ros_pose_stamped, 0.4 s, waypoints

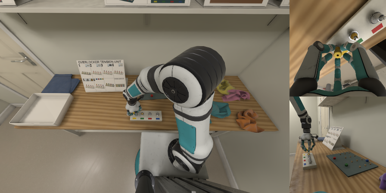R 345 291 74, 0 0 -100, -100 9 0, 33, tips 0 -25 146, 23 -8 147, 15 20 147, -15 19 147, -24 -8 146. Camera 12 192 782, 57 2 -82, 5 -100 0
pose: {position: {x: 0.3445, y: 0.2908, z: 0.0742}, orientation: {x: 0.673, y: -0.739, z: 0.001, w: 0.001}}
gripper: {position: 0.0331}
thumb: {thumb_x: 0.0000, thumb_y: -0.0247, thumb_z: 0.1462}
index: {index_x: 0.0231, index_y: -0.0076, index_z: 0.1468}
middle: {middle_x: 0.0146, middle_y: 0.0196, middle_z: 0.1468}
ring: {ring_x: -0.0147, ring_y: 0.0195, ring_z: 0.1467}
little: {little_x: -0.0236, little_y: -0.0077, little_z: 0.1464}

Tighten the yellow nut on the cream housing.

pose: {position: {x: 0.3446, y: 0.2905, z: 0.0742}, orientation: {x: 0.875, y: -0.484, z: 0.001, w: 0.002}}
gripper: {position: 0.0211}
thumb: {thumb_x: 0.0000, thumb_y: -0.0194, thumb_z: 0.1463}
index: {index_x: 0.0165, index_y: -0.0049, index_z: 0.1469}
middle: {middle_x: 0.0104, middle_y: 0.0132, middle_z: 0.1469}
ring: {ring_x: -0.0104, ring_y: 0.0141, ring_z: 0.1469}
little: {little_x: -0.0172, little_y: -0.0062, little_z: 0.1466}
